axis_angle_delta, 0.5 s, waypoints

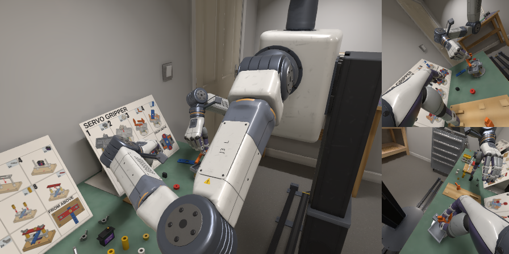R 334 -12 117, -36 -10 -93, -3 99 -9, 0, tips 15 36 124, 16 57 126, 6 45 63, -10 43 56, -22 42 51. L 402 220 161, 13 -38 -91, -29 87 -40, 96, tips 15 12 123, 21 -106 124, 4 -106 125, -13 -107 122, -28 -104 102. Base. Camera -71 757 596, 48 -78 -39, -86 -52 -1

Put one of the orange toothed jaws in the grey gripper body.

right position: 0.0 -2.1 -0.4; rotation: 0.18 0.69 -0.70 20.9; gripper: 0.0; thumb: 0.2 1.3 -0.5; index: 0.3 -1.3 -0.5; middle: 0.0 0.0 0.0; ring: 0.0 0.0 0.0; little: 0.0 0.0 0.0
left position: 0.0 0.0 0.0
base: 0.0 0.0 0.0
